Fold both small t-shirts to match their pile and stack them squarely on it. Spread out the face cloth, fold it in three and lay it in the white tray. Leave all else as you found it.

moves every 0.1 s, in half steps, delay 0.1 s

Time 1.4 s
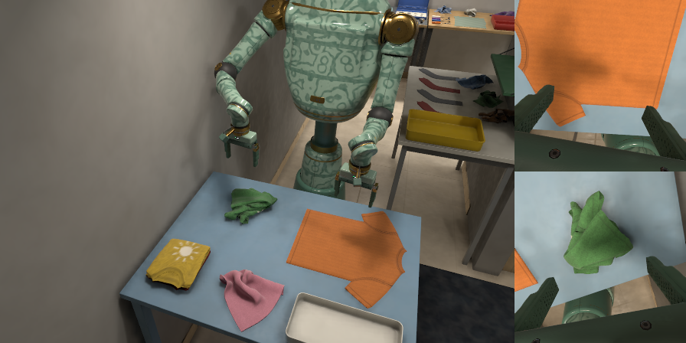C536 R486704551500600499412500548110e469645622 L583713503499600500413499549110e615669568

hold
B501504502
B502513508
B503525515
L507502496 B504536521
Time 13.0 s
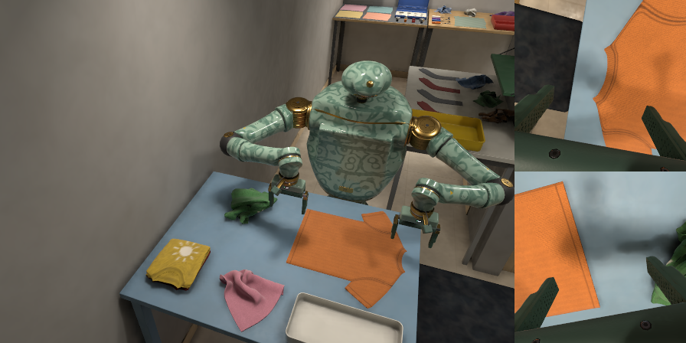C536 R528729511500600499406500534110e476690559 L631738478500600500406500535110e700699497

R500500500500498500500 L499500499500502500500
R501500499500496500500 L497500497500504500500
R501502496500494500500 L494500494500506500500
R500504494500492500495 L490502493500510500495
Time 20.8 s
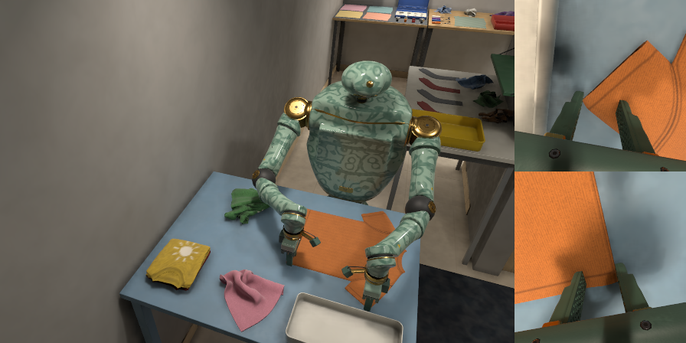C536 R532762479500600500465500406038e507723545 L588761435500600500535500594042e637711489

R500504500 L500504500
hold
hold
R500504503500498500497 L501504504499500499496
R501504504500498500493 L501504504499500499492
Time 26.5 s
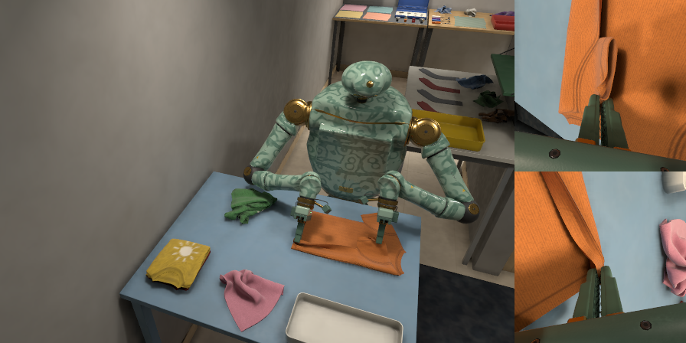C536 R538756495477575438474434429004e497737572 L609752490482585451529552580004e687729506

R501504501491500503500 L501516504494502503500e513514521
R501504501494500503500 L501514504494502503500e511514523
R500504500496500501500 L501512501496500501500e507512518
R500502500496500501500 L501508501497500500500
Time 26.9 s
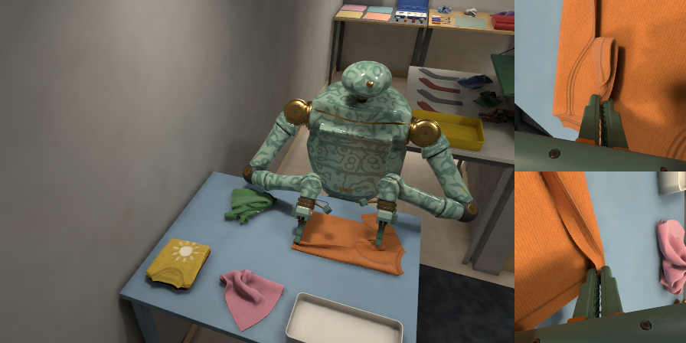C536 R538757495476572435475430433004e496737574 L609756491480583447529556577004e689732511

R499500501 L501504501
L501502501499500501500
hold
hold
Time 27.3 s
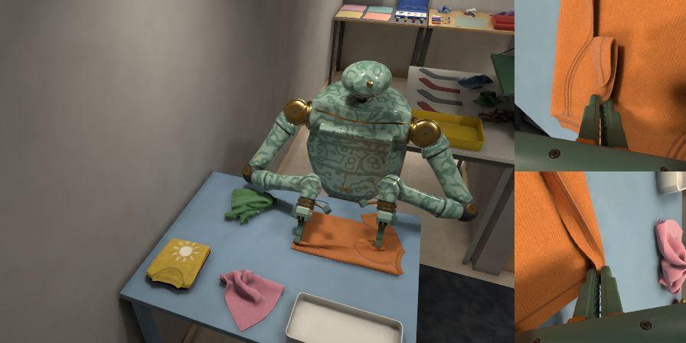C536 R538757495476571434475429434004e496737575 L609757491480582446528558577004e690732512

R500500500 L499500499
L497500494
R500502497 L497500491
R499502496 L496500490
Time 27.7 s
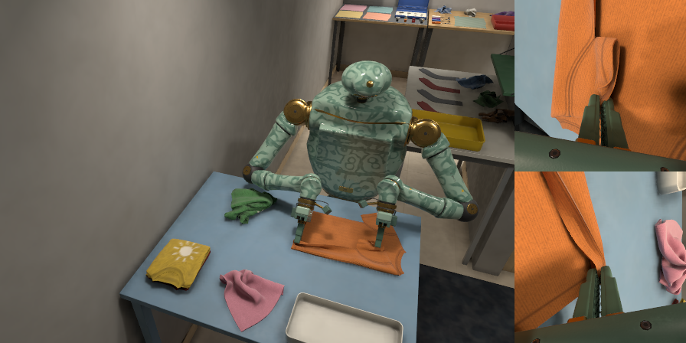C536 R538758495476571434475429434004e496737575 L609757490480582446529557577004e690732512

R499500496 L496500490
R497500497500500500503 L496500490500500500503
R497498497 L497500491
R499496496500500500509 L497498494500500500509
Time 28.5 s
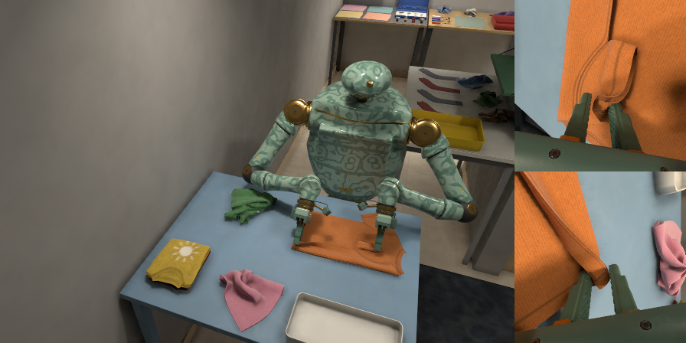C536 R537757493476571434475430433023e495736574 L607757486480582446529557577023e688732510

hold
R500496500500500500500 L499496499
R500496500
hold
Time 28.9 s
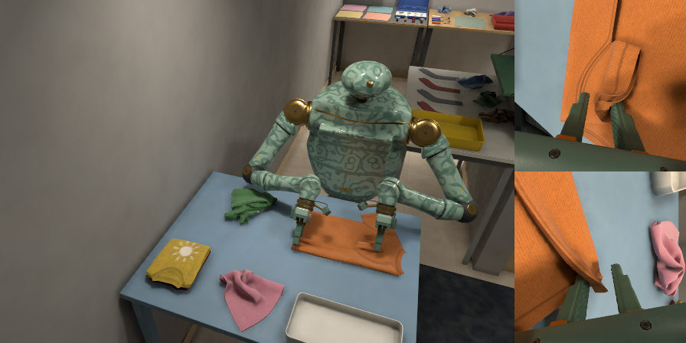C536 R537756492475571434475429434028e495736573 L607756485480582446529557577028e688731510

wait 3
R501498501501500499500 L503500503501500499500
R503498506504500499500 L504500507504500499500
R504500510507500499500 L504500513509500497500
R506500514510500496500 L506500517510500496500
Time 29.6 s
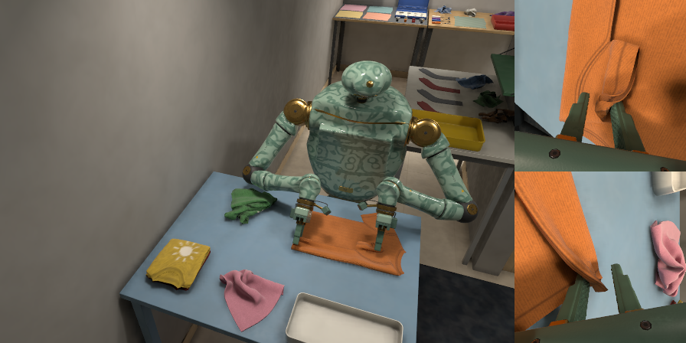C536 R537756493476572435475430433028e496736573 L608756486481583448529556578028e688731510

R507500516513500493500 L508498520514500494500
R507500518516500493500 L510500524518498493500
R507500521517500494500 L510500527518498493500
R508500523518500493500 L510500527520500492500
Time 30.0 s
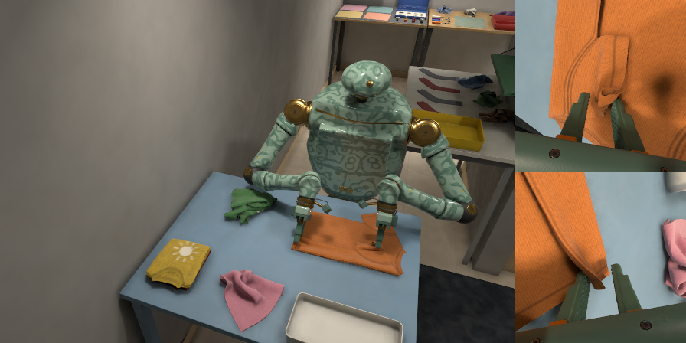C536 R538756496479579442473438426028e497737572 L609756490484589457531546583028e687731509

R511500523518500493500 L511500526520500492500
R511500523520500492500 L510500524520500492500
R508500523520500492500 L508500523520500492500
R508500523518500493500 L507500518518500493500
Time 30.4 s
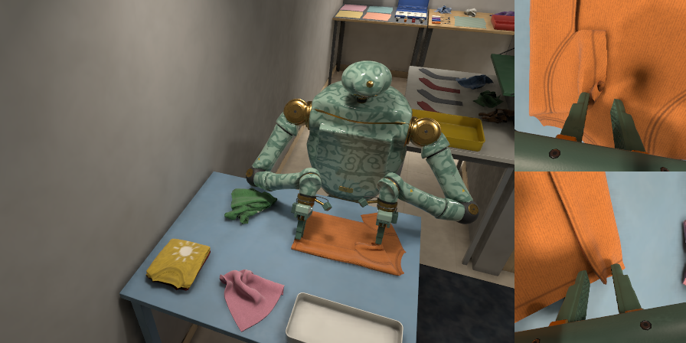C536 R540756501484587454470451418028e500738571 L611756496489595470533531589028e686728505

R508500520518500493500 L506500514517500494500
R508498517518502493500e486478477 L504498510514500494500
R507494516517502494500e476466473 L503494506513500496500
R504488516517500494503e473460473 L500488503511500497504
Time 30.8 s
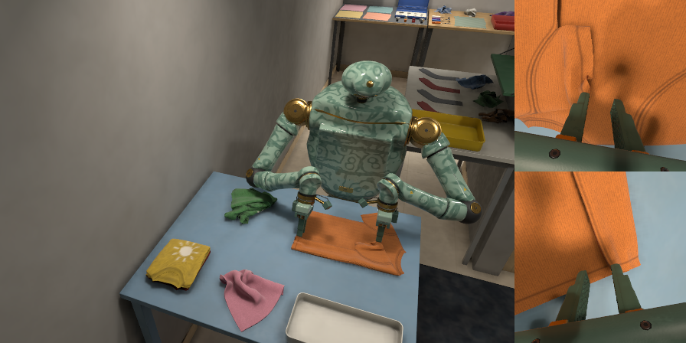C536 R542756506488593467467465412028e499735567 L612756499494598483534519592028e685724501

R506478517518500493500e468448467 L500478503510500496500
R506470517520500492500e464434463 L501472501510500496503
R507464516520500492500e464426463 L500466500509500497500
R507460516517500492504e469426466 L500460500509500497503
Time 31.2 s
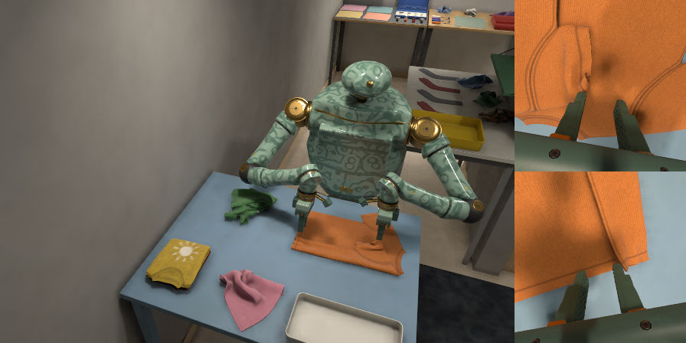C536 R543752509492598480466478408031e492724560 L613752500497600491535510593035e684719497

R507458516517500492500e478438472 L501458501509500497500
R506458514517500492500e486448477 L500460503509500497503
R506462511514500494500e492456483 L499464501506500497500
R504466510511500494500e494464486 L500468500506500497500
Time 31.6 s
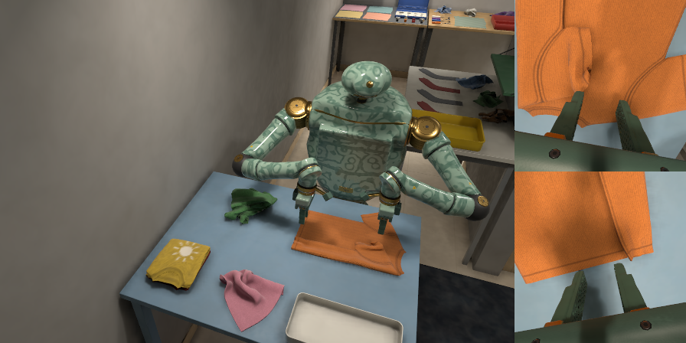C536 R544743513497600493465492406035e487710554 L613743500499600497535503594041e682710491

R504476507510500496500 L501476501
R501484504506500497503 L500484500
L500492500
hold
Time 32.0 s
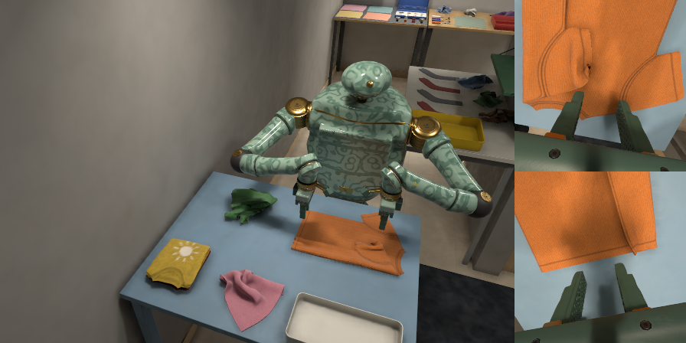C536 R545738514500600500465500406038e486704551 L613738500500600499535501594041e681705489

hold
hold
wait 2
B496500500
B484500499
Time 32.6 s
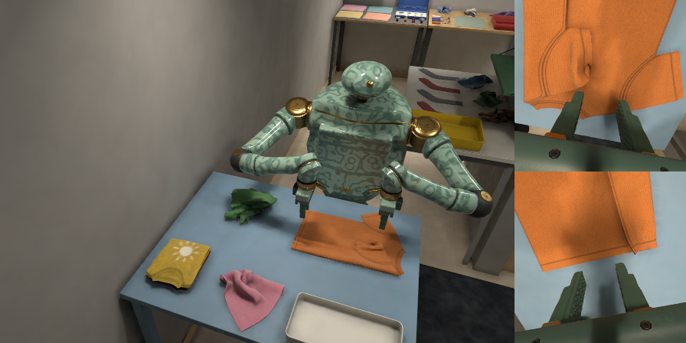C536 R545738514500600500465500406038e486704551 L613738500500600499535501594041e681705489

L501498504500500500500 B473500498
B472500497
B481500498
hold
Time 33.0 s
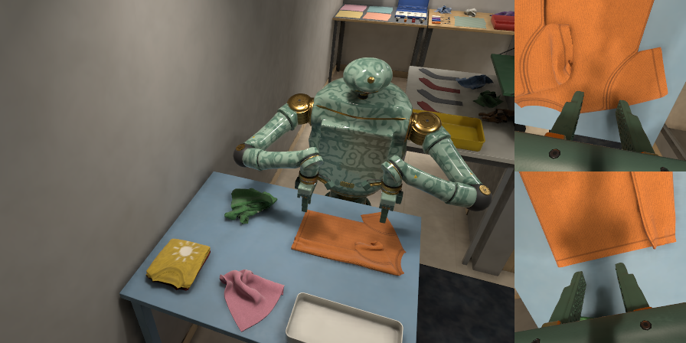C536 R548737524500600499465499406038e489704561 L616737510500600499535501594041e684705497

hold
hold
L501496504
hold
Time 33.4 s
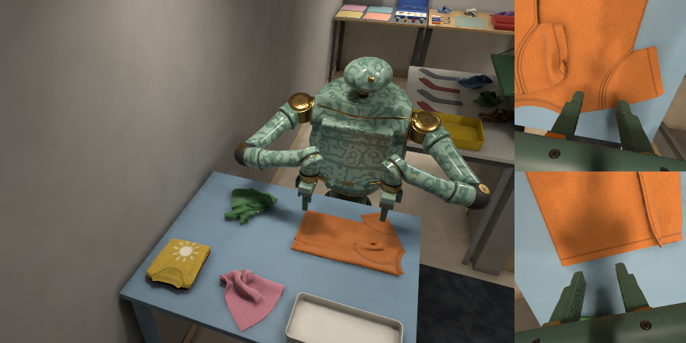C536 R548738525500600500465500406038e489704563 L616738510500600500535500594041e684705499

hold
hold
hold
hold
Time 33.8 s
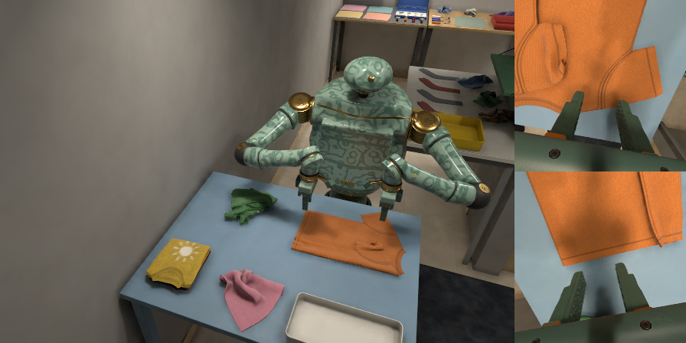C536 R548738525500600500465500406038e489704563 L616738510500600500535500594041e684705499

R501486501e486442500 L501488501e510446493
R501468501e479386504 L500470503e518390490
R499454501497500500500e486370508 L500454503499500501500e516376499
R500452503e494382511 L500450503e511388503
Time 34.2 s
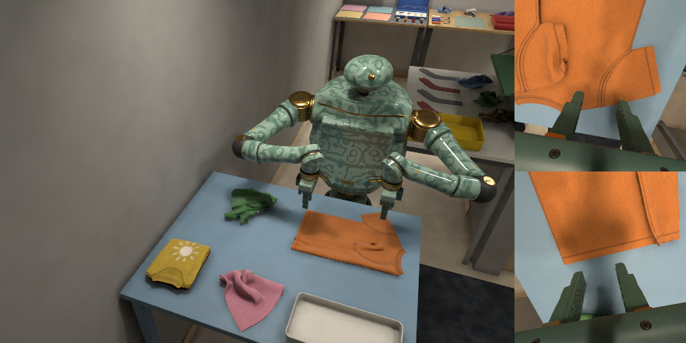C536 R548735525500600500465500406038e487692563 L616735511500600500535500594041e686693498

R500456500e501400510 L500456500e507404507
R500468497e506420509 L500468497e506424509
R499484499501500499500e504446504 Le503448506
Re501474501
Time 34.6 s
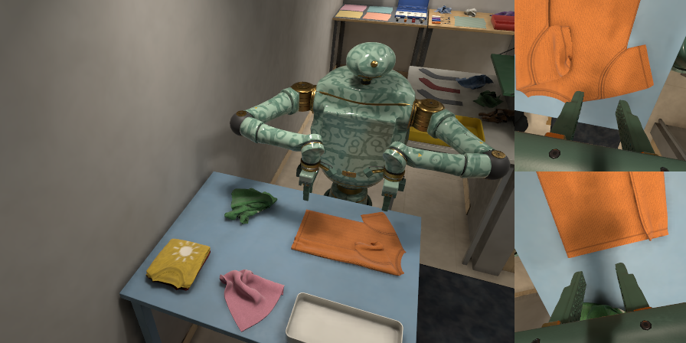C536 R548726525500600499465499406038e487669565 L616725511500600499535501594041e688671499

hold
R500498500
R501498501
hold
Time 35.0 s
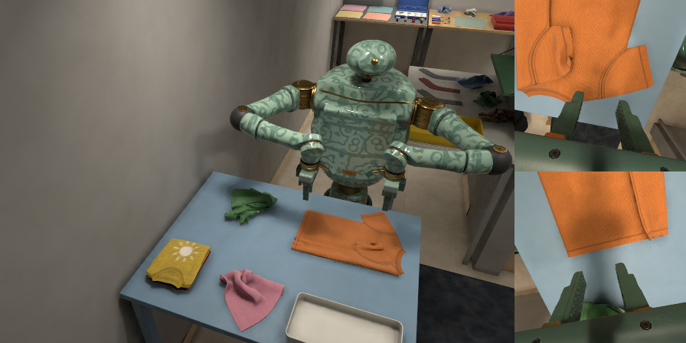C536 R548725525500600500465500406038e487666565 L616725510500600499535501594041e688668499

R501502501 L501502504
R503508506500500500497 L501508507
R504516513 L506516514
R506524517 L510524521500500500497
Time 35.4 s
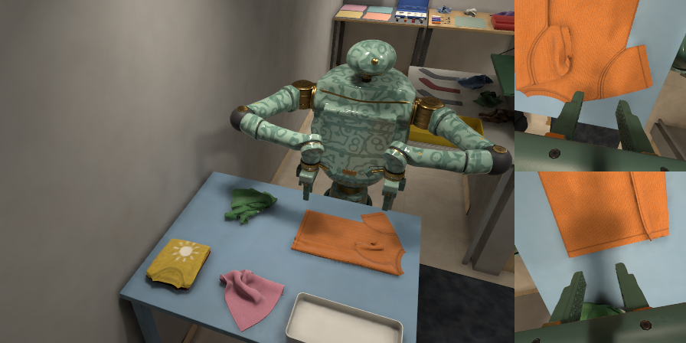C536 R548726526500600500465500406037e487666565 L616726511500600499535501594041e688669499

R508532520 L513530527
R511536523 L513536530
R511540526 L514542534503500500500
R513544527499500501496 L514544537
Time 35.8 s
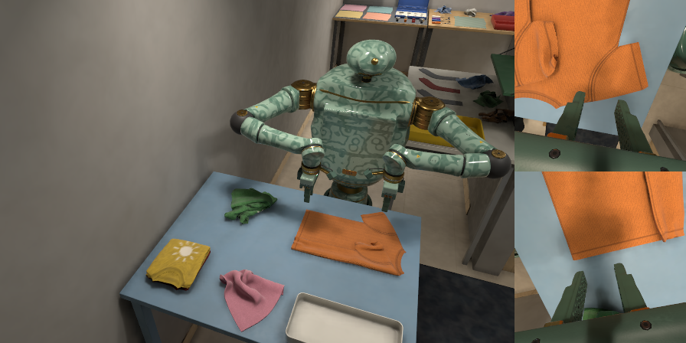C536 R550733530500600500465500406035e487671565 L618733517500600499535501594038e689673500

R511546526 L514544537
R511546526 L515546538500498500496
R510544524500498500500 L515544535
R510542521 L514540534
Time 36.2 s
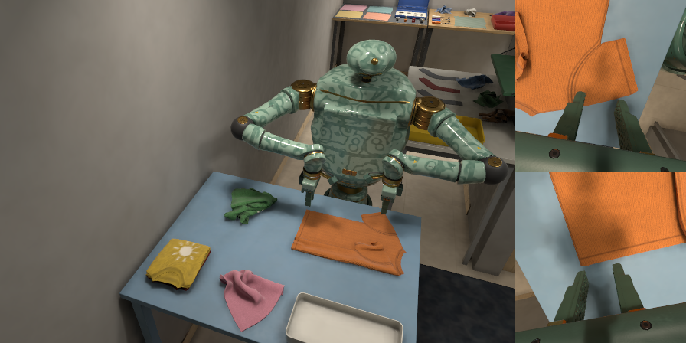C536 R552745536500600499465499406031e488679566 L622745526500600500534500594034e690683502

R507536518 L511536528
R504530513 L510530524
R503526509 L508526520
R503522506 L507522516
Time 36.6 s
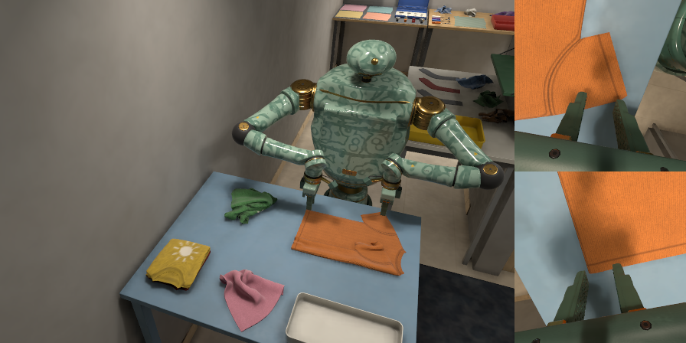C536 R554753539500600500466500406031e488685567 L624753532500600500534500594034e691688504

R501520504 L506520514
R501518504 L504518513
R501516504 L504516513
R501516504 L504514510
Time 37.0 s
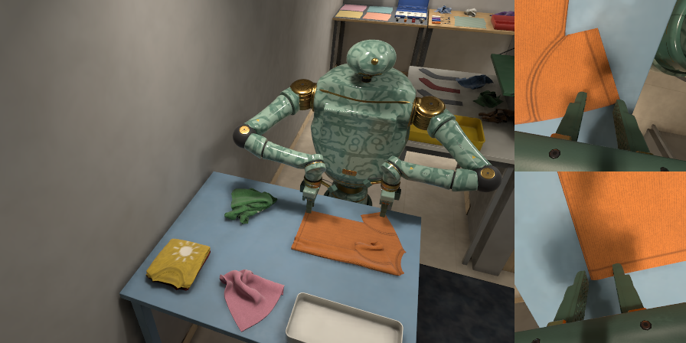C536 R554757540500600500466500406031e489688568 L625757534500600500534500594034e691692505

R500514503 L504514507
R500510503 L503512506
R501508501 L501508504
R500508500 L501508504
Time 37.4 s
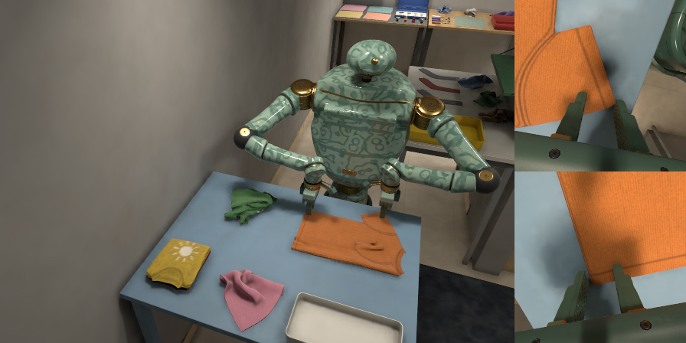C536 R554760541500600500466500406031e489689568 L626760536500600500534500594034e691694506

R500508500 L501508501
R500506503 L500506500
R501504501
R500502500500500500497 L501502501
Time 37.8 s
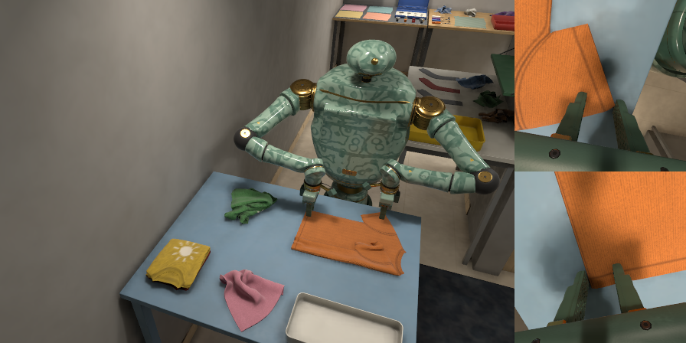C536 R554762541500600499465500406031e489690568 L626762536500600500534500594034e691695506

R500500500500500500509
hold
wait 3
R500500500500500500497 L499500499500500500496
R499502499500500500494 L499500499500500500493
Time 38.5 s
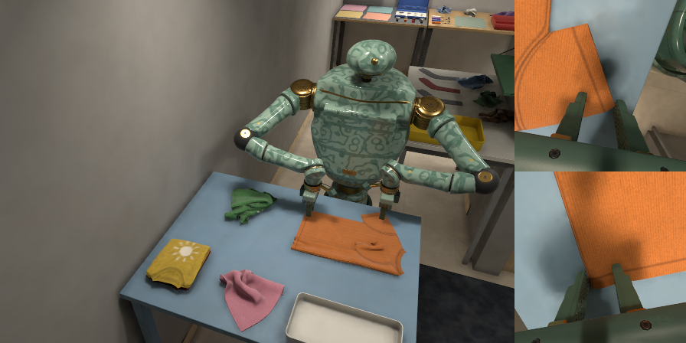C536 R554762541500600499465499406030e489690568 L626762536500600500534500594034e691695506

R497502497 L497500497500500500493
R497500497500500500497 L499500496500500500496
R499500496 L499500496
R500502497500500500497 L499500496500500500496
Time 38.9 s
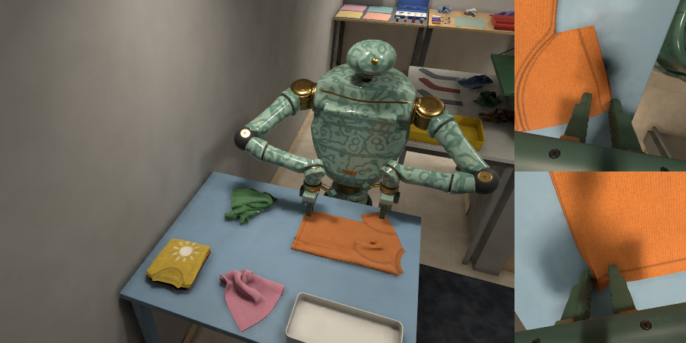C536 R554762540500600499466499406021e489690569 L625762535500600500534500594023e691695506

R500502497 L499500496
R499500499500500500497 L500500497500500500497
R499502496 L499500496
R499502496500500500497 L499500496500500500496
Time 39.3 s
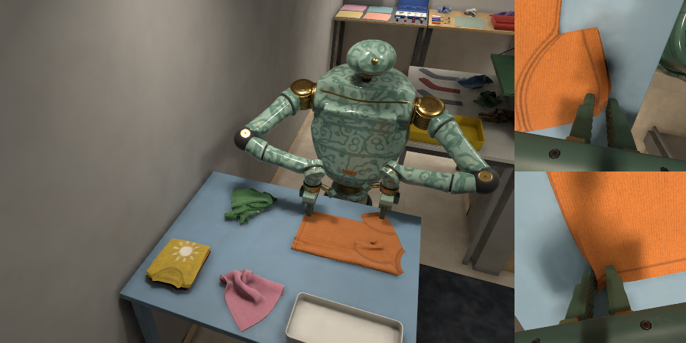C536 R554762539500600499466499406015e489690568 L625762535500600500535500594016e691694506

L499502496
R499502499500500500494 L499502496500500500494
R497502494500500500494 L497500494500500500494
R497502494 L497500494
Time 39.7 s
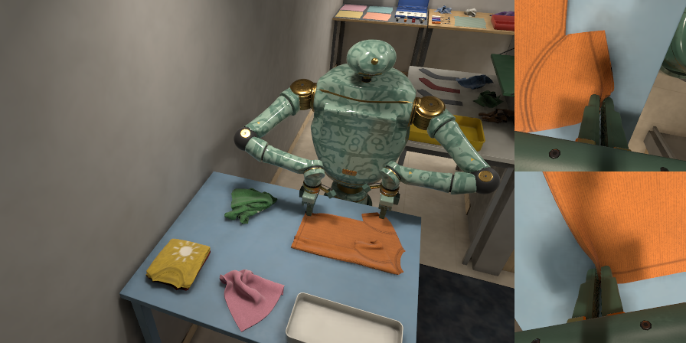C536 R553762538500600499466499406005e489690568 L625762534500600501535499594004e691694506

R499502496
L499502499
hold
hold
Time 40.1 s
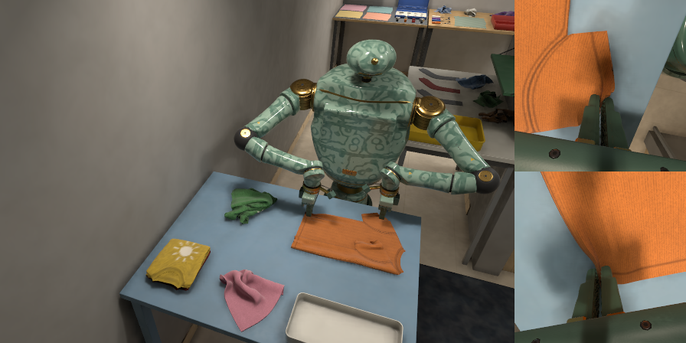C536 R553762538500600499466499406005e489690568 L625762533500600501535499594004e691694506

R500498500 L500496500
R500496500 L500492500
R500496500 L500490500
R500494500 L500486500
R500492500 L499482499
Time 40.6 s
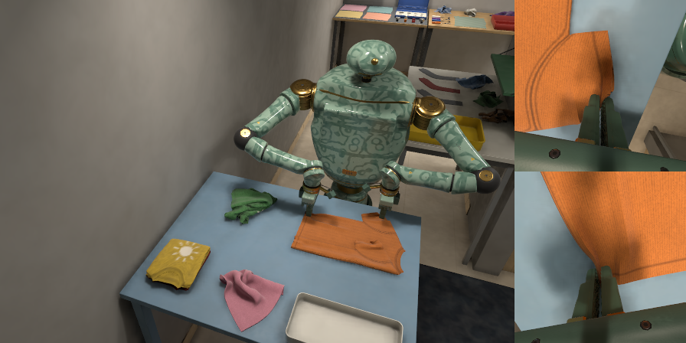C536 R553761538500600499466499406005e489690568 L625761533500600501534500594004e691693506

R500490500 L499480499
R500490500 L499476496
R499490499 L497474491
R499488496 L496470490
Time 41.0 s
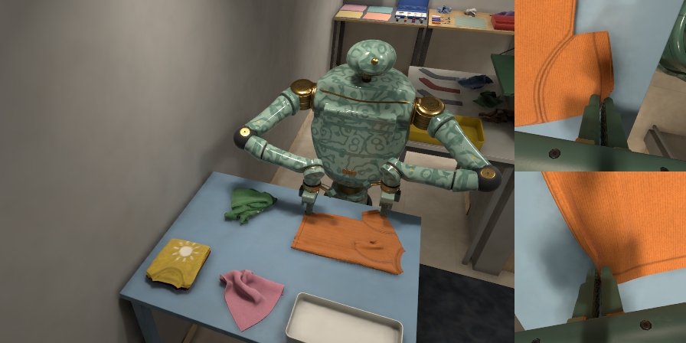C536 R553760537500600499466499406005e489689568 L624756532500600501535500594004e691690504

R499488496503500500500 L494468489501500499500
R499488496507500499500 L492468483504500499500
R499486496510500496500 L490468479509500497500
R497486491514500494500 L490468473510500496500
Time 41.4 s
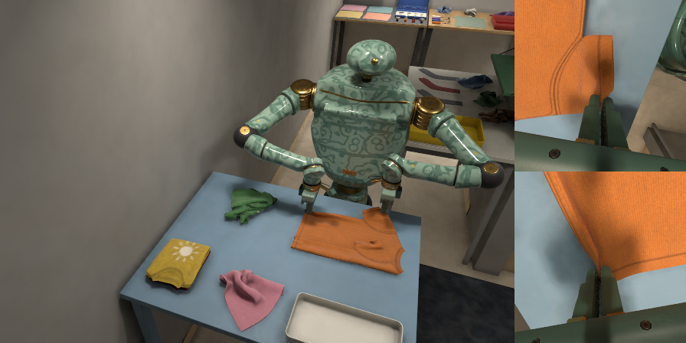C536 R553757536500600502466502406005e489687567 L623749529500600502534498594004e691685503

R496488490514500494500 L489470469510500496500
R496488490514502494500 L486472463510500496500
R496488490514502494500 L483472460511500494500
R494490489514500494500 L483476457511500494500
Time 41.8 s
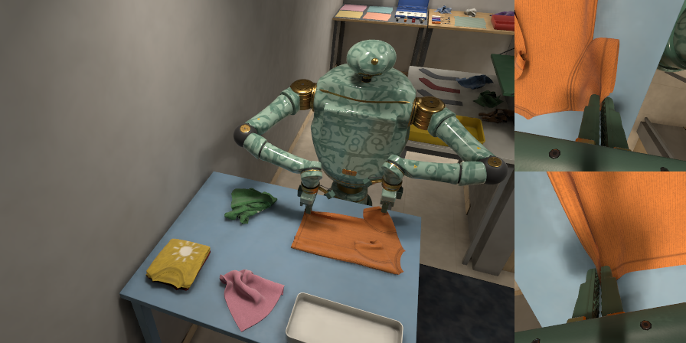C536 R552754534505599514465515407005e490684565 L620742521504599511534488593004e688678500

R494492486514500494500 L482480453510500496500
R494494486516500493500 L481486452511500497500
R494494486516500493500 L482490450511500497500
R494496486514500494500 L481494449511500494500
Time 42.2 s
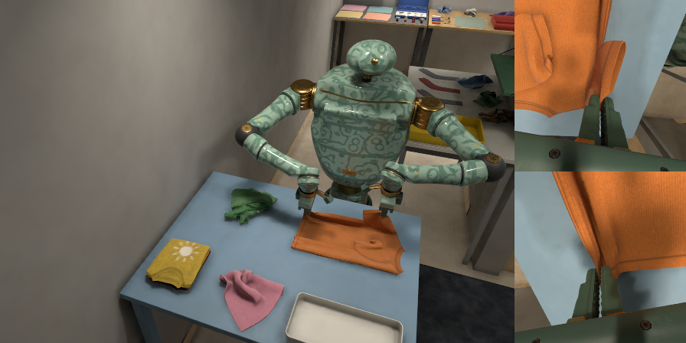C536 R551753531509597524466525409005e491683563 L617738512507598519534480592004e685676499

R494498486514500494500 L481500449511500494500
R494500486516500493500 L481506452510500496500
R496502487514500494500 L482510453510500496500
R497504489514500494500 L485514456510500496500
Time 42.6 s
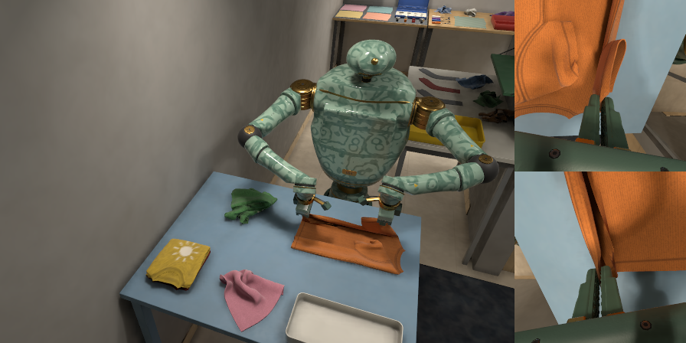C536 R549752528513593535468538413005e494683560 L612738500510595528533470590004e678675497

R494504489514500494500 L485518459510500496500
R496506490514500494500 L486522463510500496500
R496506493513500496500 L489524469509500497500
R497506494513500496500 L490524473509500497500
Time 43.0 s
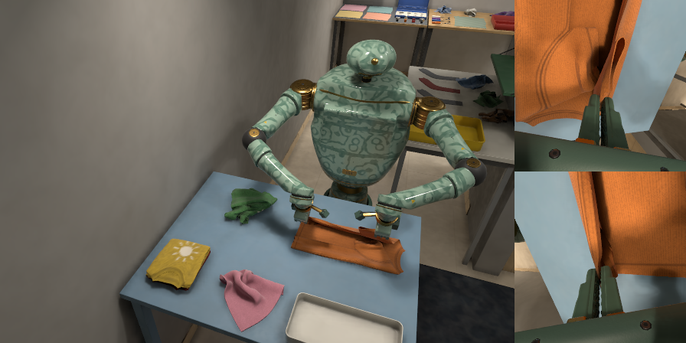C536 R549753525517587546470549418005e499685557 L609742491513592537532461586004e669678496

R499508493511500494500 L492526477507500496500
R499508496511500494500 L493526482507500496500
R500508497510500496500 L493526487506500497500
R499508499509500497500 L496524490506500497500
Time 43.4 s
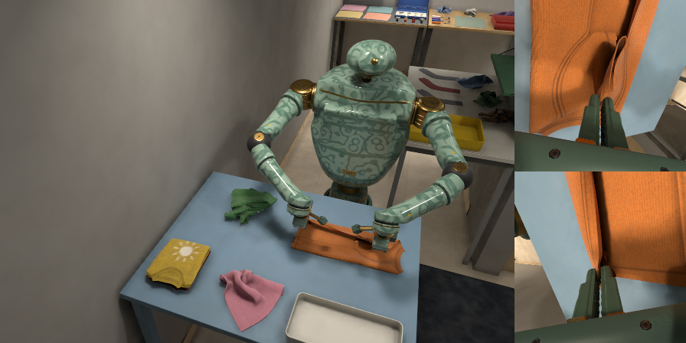C536 R548755523521581555472558424005e504687553 L607748485516588544531453583004e659683496

R499506499509500497500 L497522491506500497500
R499506499509500497500 L499520496506500497500
R500504500507500499500 L499518499504500499500
R500504500504500499500 L501514499503500500500
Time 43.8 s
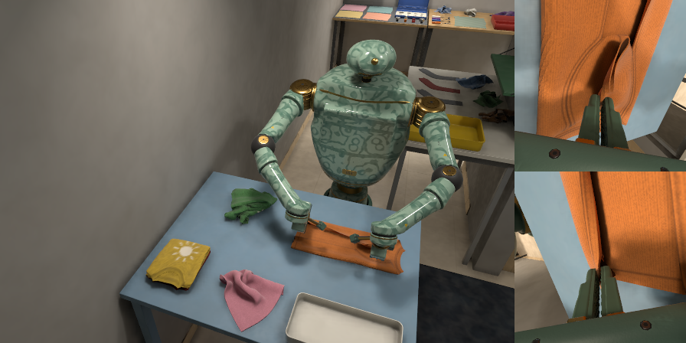C536 R548757523522577559473563427005e507689552 L606753483518586548530449581004e654686497

R500504500504500499500 L500510500501500499500
L500506500501500499500
R501500501501500499500 L500504500
hold
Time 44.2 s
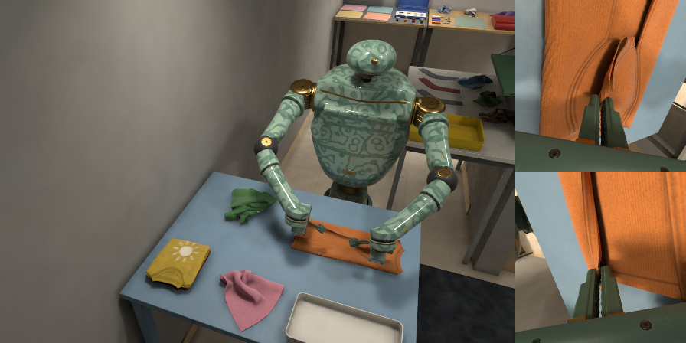C536 R548758523523575562474566430005e509690551 L606756483518585550529447580004e652688498

hold
hold
R500498503500500500503 L501498501500500500504
R500498506500500500513 L501498504500500500514
R501496507 L503498509
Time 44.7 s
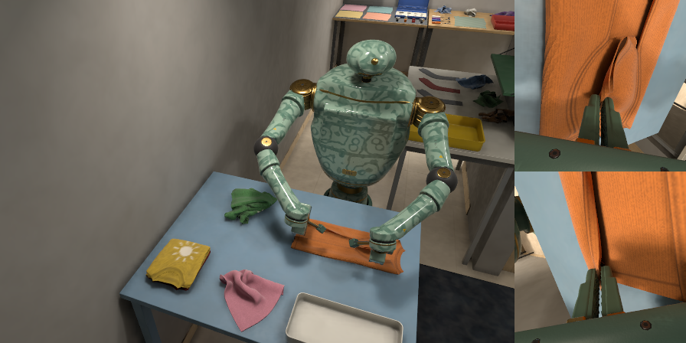C536 R548758523523575562474566430017e508690551 L606756483518585550529447579018e652688498

R504494507500500500506 L504496510500500500506
R503494506 L504496507
R501496504
R500498500499500501500 L500498500497500500500
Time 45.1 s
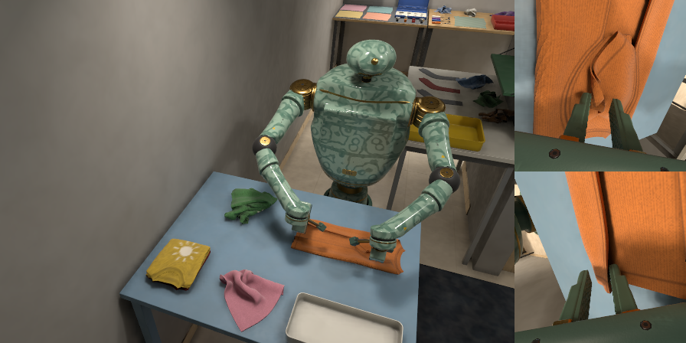C536 R548757524523575562474566430024e508689552 L607755485518585550529447580024e653687498

R497500497494500503500 L499500496496500501500
R496500493490500504500 L497500491491500503500
R496500487487500504500 L493500487486500506500
R496500484483500506500 L493500482483500508500
